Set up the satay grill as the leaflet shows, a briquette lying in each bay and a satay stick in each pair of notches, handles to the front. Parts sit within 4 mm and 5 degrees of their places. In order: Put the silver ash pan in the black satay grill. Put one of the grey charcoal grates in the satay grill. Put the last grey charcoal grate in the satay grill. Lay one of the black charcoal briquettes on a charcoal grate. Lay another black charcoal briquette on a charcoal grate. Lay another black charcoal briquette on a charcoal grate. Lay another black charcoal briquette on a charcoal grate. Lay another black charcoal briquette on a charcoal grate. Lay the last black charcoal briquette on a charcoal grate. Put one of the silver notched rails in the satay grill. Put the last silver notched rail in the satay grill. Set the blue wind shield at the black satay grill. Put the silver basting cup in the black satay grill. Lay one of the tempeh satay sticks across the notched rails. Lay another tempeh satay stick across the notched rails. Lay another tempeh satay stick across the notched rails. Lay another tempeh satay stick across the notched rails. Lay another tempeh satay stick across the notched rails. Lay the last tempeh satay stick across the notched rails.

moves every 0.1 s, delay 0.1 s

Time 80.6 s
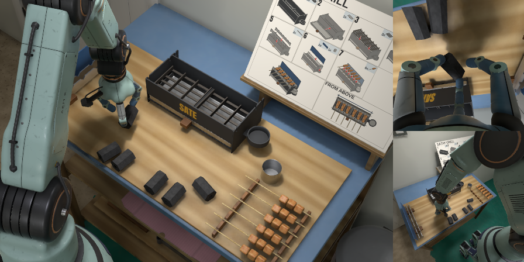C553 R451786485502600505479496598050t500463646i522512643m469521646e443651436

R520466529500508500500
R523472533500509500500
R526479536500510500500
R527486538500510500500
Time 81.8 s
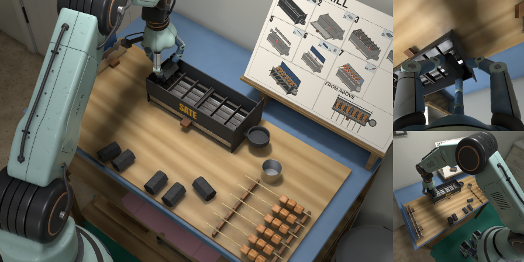C553 R476780519502600503511496599051t500462646i522512643m468520646e452668448

hold
hold
hold
R499505501
R498511502501500500500
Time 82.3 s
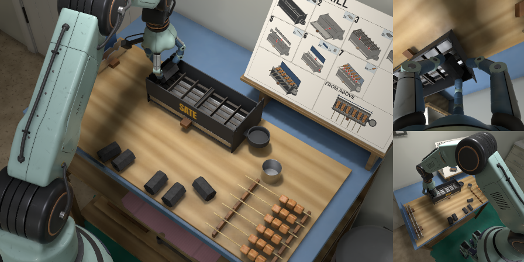C553 R476780519502600504512496599051t500462646i522512643m467519646e452668448

R498513502
R499513500
R500512500
R500510500
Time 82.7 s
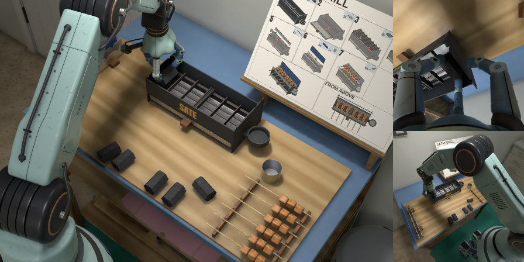C553 R475785520502600505512495599051t500462646i522512643m467519646e453671450

R500506500
hold
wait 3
Rt500505499m504494499
Rt500499500m501500500
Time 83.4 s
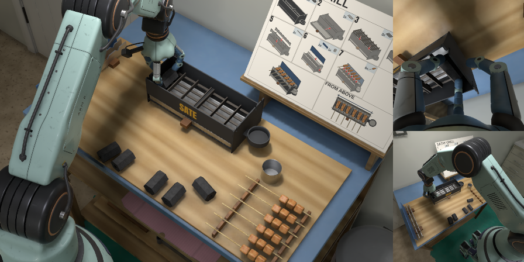C553 R475788520502600505512495599051t500462646i522512643m467519646e453672451

Rt500498500i502501500m498501500
Rt500497500i504502500m497501500
Rt500498500m497501500
hold
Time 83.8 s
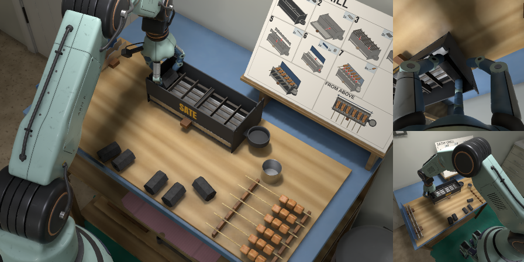C553 R475788520502600505512495599055t500460646i523513643m466520646e453672451

hold
Rt500501500m498501500
Rm498502500
Rm497502500
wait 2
R501493500
R501486500t500496500i508505502m493505500
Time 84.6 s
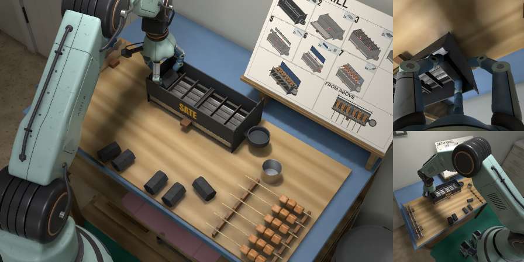C553 R475788520502600505512495599058t500459646i525514643m464521646e453672451

R500482500t500494500i512507502m492505499
R500481498i512507502m497502500
R503480491i508505501m501499500
R508479482500499501500i505503501
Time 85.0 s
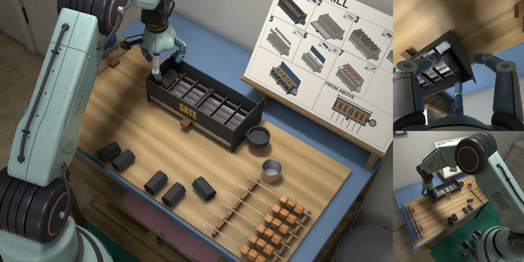C553 R475780519502600505512495599075t500454646i536521645m458525646e452668448

R513482471500497501500
R517487461499496500500
R519492456499496500500
R520496454499496501500
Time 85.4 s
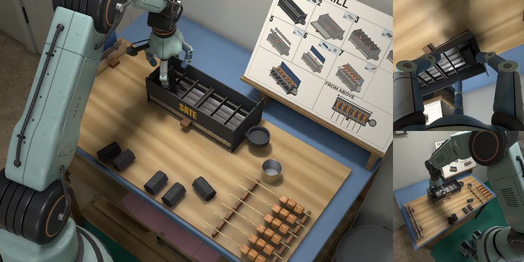C553 R481773505502600505507495600077t500454646i540523646m460523646e454658440

R520499455499496501500
R519502455499496501500
R519504454499496501500
R519506455499497500500
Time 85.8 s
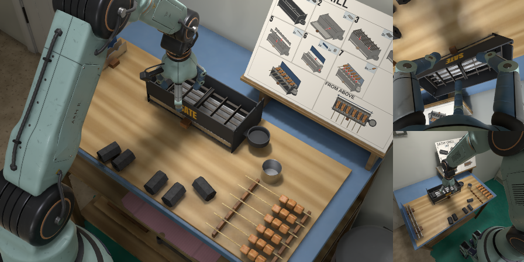C553 R490773484500600505501495600077t500454646i540523646m460523646e457650429

R520508455499497500500
R519509456499496500500
R519512456499496500500
R519514457499496501500
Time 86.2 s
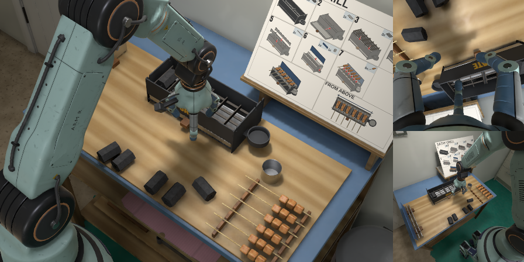C553 R498777464499600505495495600077t500454646i540523646m460523646e462647421

R519516457499496501500
R517519460499496500500
R515523464499497500500
R513526469499498500500
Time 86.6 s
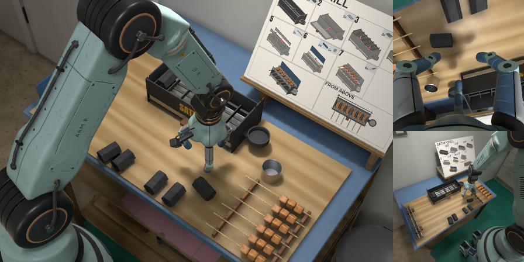C553 R507786444497600504489496599077t500454646i540523646m460523646e472650416

R509523480
R504519490500499499500
R501510497
R500503499
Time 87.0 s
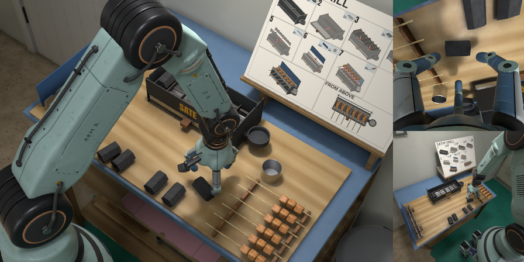C553 R509794438497600504487496599077t500454646i540523646m460523646e477654416

hold
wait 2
R498508499
R497515499500500501500t500506500i495497500m505497500
R498516499t500512500i490494500m510494500
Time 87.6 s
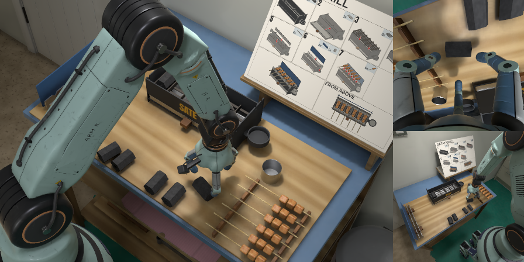C553 R509796438498600504487496599077t500454646i540523646m460523646e478655417

R500514499t500512500i490494500m510494500
R500508500t500502500i497499500m503498500
Rt500502499i494496499m504498499
R500501500t500506498i490492497m507496498
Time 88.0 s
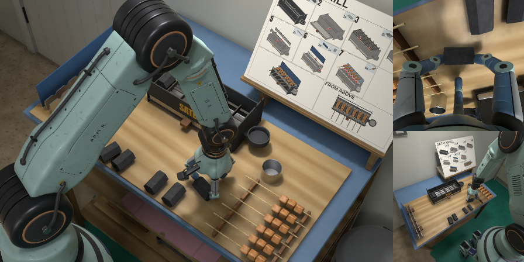C553 R508801438497600504487496599060t500462647i534521647m469518646e481659419

Rt500508498m508495497
Rt500510498i489491497m508495498
Rt500510498i490490497
Rt500510498i491489497
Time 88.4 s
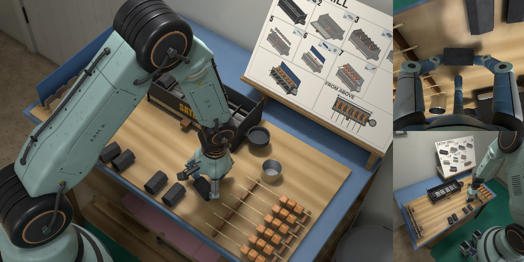C553 R508802438497600504487496599053t500462646i531521646m476514644e481659419

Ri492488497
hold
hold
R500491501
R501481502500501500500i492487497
